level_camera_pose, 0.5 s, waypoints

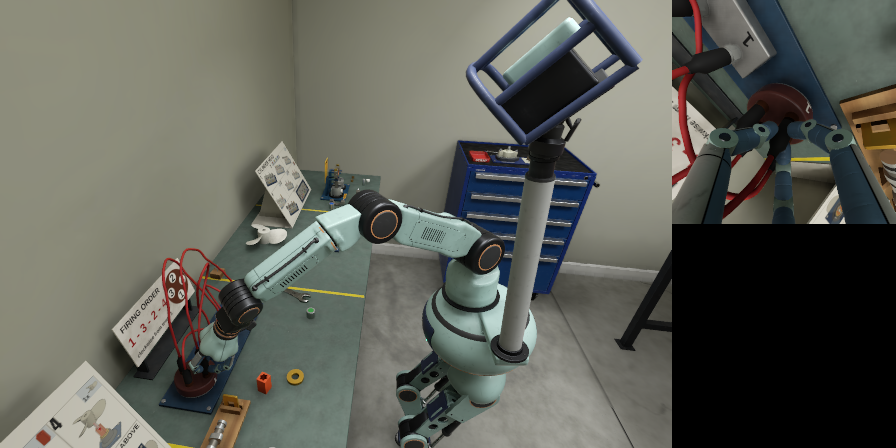R -303 769 622, -45 89 7, 27 21 -94, 14, tips 0 -16 146, 12 6 145, -14 7 146. Base. Camera 857, 1 50 87, 100 -2 0
R424692405455589507527521406014t500500500i500500500m500500500 B500500500

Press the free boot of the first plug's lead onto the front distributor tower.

R423698406456589507527521406000t500516492i483491488m520489487
